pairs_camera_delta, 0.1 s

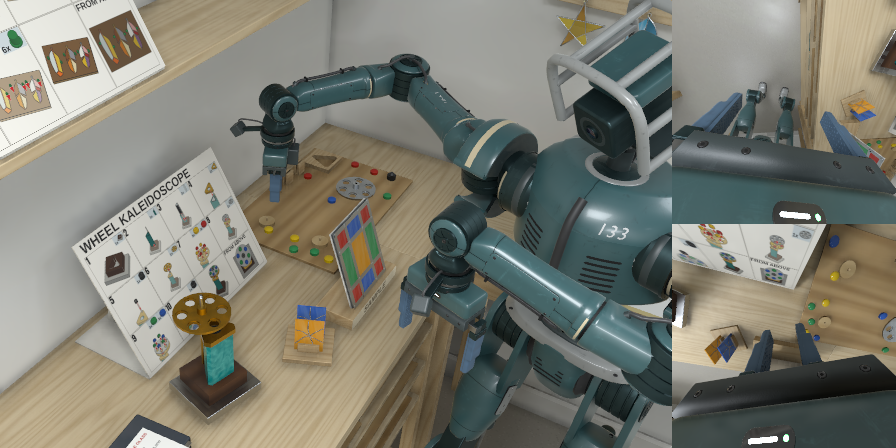R -128 -70 1621, -7 80 59, 4 -59 80, 33. L 149 173 1137, -6 80 60, -69 -46 55, 110. Base. Camera 1145, 6 -80 -60

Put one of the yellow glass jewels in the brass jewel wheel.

R: position x=+13 y=+2 z=+58 rotation rx=+0.2 ry=-0.1 rz=-0.7 | L: position x=+0 y=+0 z=+0 | base forward=+0 left=+0 turn_left=+0.0
